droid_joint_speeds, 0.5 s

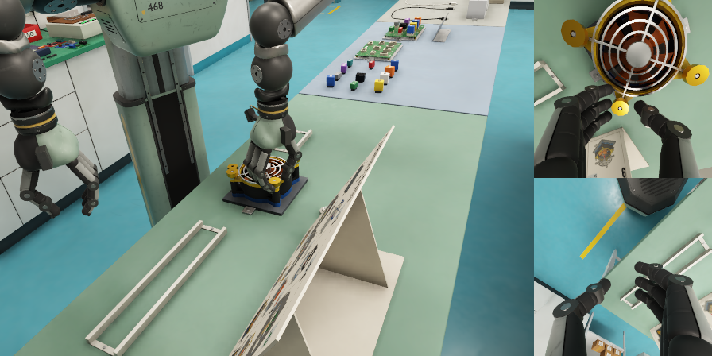R joints 122 79 -125 130 -83 2 66, 366 -385 162, -1 0 -100, 29 96 0, 35, tips 0 -27 145, 23 25 147, 0 25 147, -23 24 147. L joints 91 12 -107 101 -71 -2 81, 447 -5 78, -1 -4 -100, 13 99 -4, 31, tips 0 25 145, 23 -23 146, 0 -24 147, -23 -23 147. Torso joints 761. Base. Camera 1059 -462 573, -68 49 -54, 62 78 -8

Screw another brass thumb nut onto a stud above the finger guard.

[0.01, 0.03, 0.00, 0.01, -0.01, -0.01, -0.01, 0.73, 0.000, 0.000, 0.000, 0.000, 0.000, 0.000, 0.000, 0.000, 0.000, 0.000, 0.000, 0.000, 0.02, -0.06, -0.02, 0.03, 0.00, -0.06, 2.14, 0.75, 0.000, 0.000, 0.000, 0.000, 0.000, 0.000, 0.000, 0.000, 0.000, 0.000, 0.000, 0.000, 0.001, 0.001, 0.001, 0.003]
